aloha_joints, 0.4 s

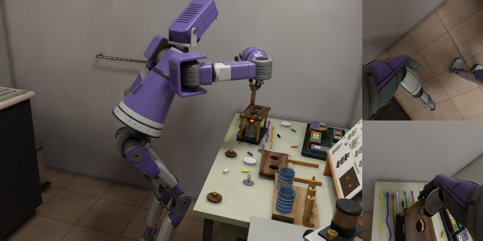R joints 124 20 -91 95 61 -76 69, 575 32 1011, 0 0 -100, 98 18 0, 16, tips 15 26 124, 24 57 125, 6 58 125, -10 40 63. L joints -4 24 13 63 43 -59 19, 17 366 485, -53 -61 -59, -30 -52 80, 96, tips 15 12 123, 21 -106 124, 4 -106 125, -13 -107 122. Torso joints 408. Base. Camera -553 -1482 1512, 38 85 -37, 92 -39 5
[-0.075, 0.413, 0.231, 1.095, 0.758, -1.025, 0.336, 1.00, 0.015, 0.012, 0.123, 0.021, -0.106, 0.124, 0.004, -0.106, 0.125, -0.013, -0.107, 0.122, 2.160, 0.349, -1.585, 1.656, 1.069, -1.319, 1.198, 0.17, 0.015, 0.026, 0.124, 0.024, 0.057, 0.125, 0.006, 0.058, 0.125, -0.010, 0.040, 0.063, 0.408, 0.000, 0.000, 0.000]

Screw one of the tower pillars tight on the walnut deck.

[-0.074, 0.413, 0.231, 1.094, 0.759, -1.025, 0.336, 1.00, 0.015, 0.012, 0.123, 0.021, -0.106, 0.124, 0.004, -0.106, 0.125, -0.013, -0.107, 0.122, 2.164, 0.309, -1.589, 1.640, 1.043, -1.408, 1.338, 0.01, 0.017, 0.046, 0.118, 0.022, 0.046, 0.121, 0.005, 0.050, 0.121, -0.010, 0.041, 0.059, 0.408, 0.000, 0.000, 0.000]
